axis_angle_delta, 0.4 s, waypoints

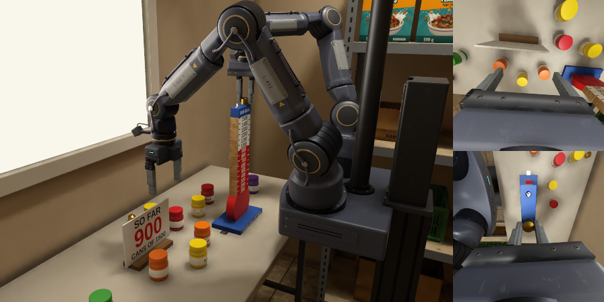R 361 -30 431, 0 0 -100, 100 9 0, 25. L 461 281 222, 0 0 -100, 0 -100 0, 107. Base. Camera -143 1066 626, 44 -85 -30, -89 -47 1

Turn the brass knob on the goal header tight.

right position: 0.0 0.0 0.0; rotation: 0.00 0.00 -1.00 52.3; gripper: 1.5
left position: 0.0 0.0 0.0
base: 0.0 0.0 0.0
